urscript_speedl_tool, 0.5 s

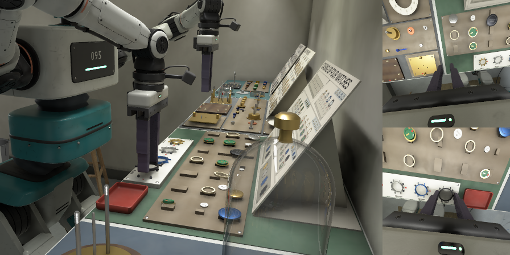R -85 296 762, -1 100 0, -23 0 -97, 48. L 56 189 1167, 0 100 0, -23 0 -97, 23. Base. Camera 332, 1 27 96, 100 -4 0

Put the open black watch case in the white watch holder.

speedl(in_tool([0.000, 0.000, 0.025, 0.00, 0.00, 0.00]), a=5) # right
rq_move(181) # right
speedl(in_tool([0.000, 0.000, 0.000, 0.00, 0.00, 0.00]), a=5) # left
rq_move(208) # left
set_base([0.000, 0.000, 0.000])
